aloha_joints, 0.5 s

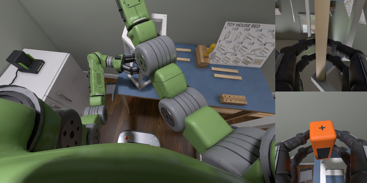R joints -36 66 34 31 -8 -89 144, 762 141 545, 90 0 -44, 0 -100 0, 35, tips 19 -24 144, 18 27 146, -18 28 146, -18 -22 144. L joints 13 1 28 79 142 -130 -115, 483 45 255, -1 -100 0, 100 -1 0, 14, tips 19 15 144, 18 -15 145, -18 -15 145, -18 15 145. Torso joints 667. Base. Camera 90 9 732, 44 6 -90, 13 -99 0
[0.235, 0.026, 0.486, 1.371, 2.472, -2.276, -1.999, 0.11, 0.019, 0.015, 0.144, 0.018, -0.015, 0.145, -0.018, -0.015, 0.145, -0.018, 0.015, 0.145, -0.635, 1.143, 0.594, 0.533, -0.131, -1.549, 2.518, 0.27, 0.019, -0.024, 0.144, 0.018, 0.027, 0.146, -0.018, 0.028, 0.146, -0.018, -0.022, 0.144, 0.667, 0.000, 0.000, 0.000]

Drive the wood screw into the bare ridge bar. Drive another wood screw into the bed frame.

[0.235, 0.031, 0.486, 1.361, 2.469, -2.273, -2.002, 0.00, 0.019, -0.019, 0.122, 0.017, 0.034, 0.102, -0.018, 0.034, 0.103, -0.019, -0.032, 0.109, -0.634, 1.153, 0.537, 0.542, -0.134, -1.544, 2.539, 0.16, 0.019, 0.013, 0.124, 0.018, -0.027, 0.111, -0.018, -0.027, 0.110, -0.018, 0.026, 0.113, 0.667, 0.000, 0.000, 0.000]
